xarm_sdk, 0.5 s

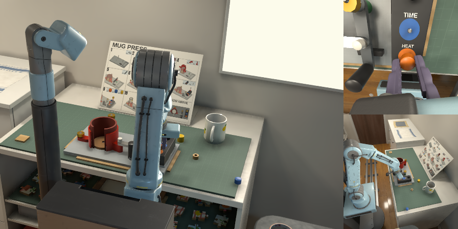R 448 80 957, 21 5 -98, 24 -97 0, 21. Base. Camera -818 -286 1762, 86 22 -46, 27 -96 5
arm.set_servo_cartesian([448.1, 80.2, 957.2, -179.8, -12.6, 13.7])
arm.set_gripper_position(254)
base.move(0.0, 0.0, 0.0)

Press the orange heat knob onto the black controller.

arm.set_servo_cartesian([448.1, 80.1, 952.1, -179.8, -12.6, 13.6])
arm.set_gripper_position(0)
base.move(0.0, 0.2, 0.0)
